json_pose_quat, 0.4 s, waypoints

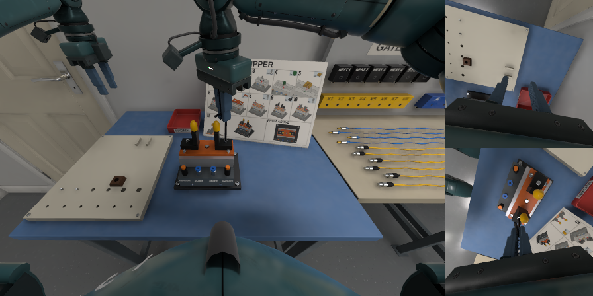R 421 -4 1066, 5 -6 -100, 77 64 0, 4. L 581 360 1068, 0 0 -100, 100 1 0, 43. Base. Head 0 43. Camera 112 0 1245, 73 0 -68, 0 -100 0
{"right": {"position": [0.421, -0.004, 1.066], "rotation": [0.036, 0.426, 0.904, -0.016], "gripper": 0.004}, "left": {"position": [0.581, 0.360, 1.068], "rotation": [0.001, -0.705, -0.709, -0.003], "gripper": 0.043}, "base": [0.000, 0.000, 0.000], "head": [0.001, 0.751]}

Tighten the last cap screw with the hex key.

{"right": {"position": [0.425, -0.002, 1.066], "rotation": [0.021, 0.780, 0.625, -0.027], "gripper": 0.000}, "left": {"rotation": [0.000, -0.705, -0.709, -0.003]}}
